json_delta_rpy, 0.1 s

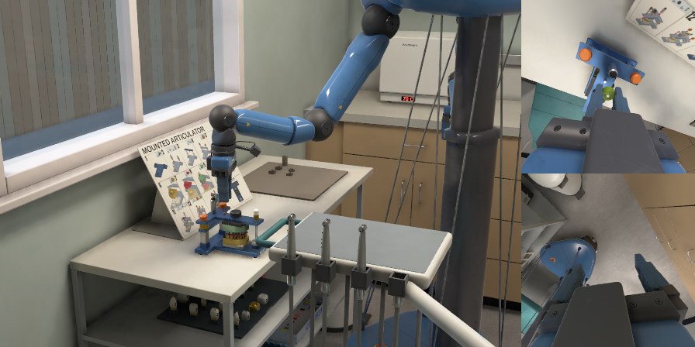R 319 -455 913, 0 0 -100, 0 -100 0, 94. L 117 754 952, 0 0 -100, 69 -72 1, 21. Base. Camera -1419 1698 1563, 79 -55 -29, -57 -82 -1

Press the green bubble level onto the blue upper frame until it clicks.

{"left": {"position": {"x": -0.8, "y": 1.1, "z": 0.1}, "rotation": {"roll": -0.1, "pitch": 0.0, "yaw": 0.2}, "grip": 0.00}}
